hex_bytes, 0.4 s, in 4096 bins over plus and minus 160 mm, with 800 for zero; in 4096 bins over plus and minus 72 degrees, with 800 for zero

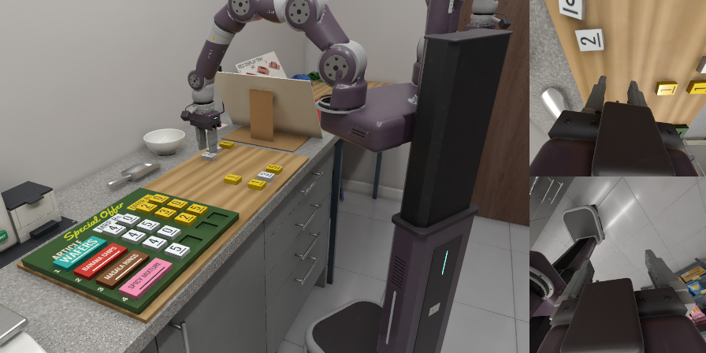R 699 270 1394, 0 100 0, 85 0 53, 94. L -195 495 1228, 1 100 0, 76 -1 -65, 41. Base. Camera 1493, -1 44 90, 100 2 0

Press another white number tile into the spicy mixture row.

809806803800800800000BE74CF8A87FC7F985090C800800800
